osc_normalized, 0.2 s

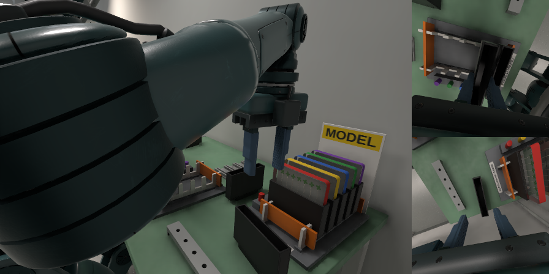R 320 -432 213, -1 0 -100, 99 -16 -1, 50. L 269 -114 147, 0 0 -100, -100 -2 0, 24. Base. Camera 54 -651 358, 53 80 -28, 84 -55 1

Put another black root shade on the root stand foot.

[0.000, 0.000, 0.000, 0.000, 0.000, 0.000, 0.09, -0.001, -0.003, -0.012, 0.003, 0.000, -0.010, 1.00, 0.000, 0.000, 0.000]
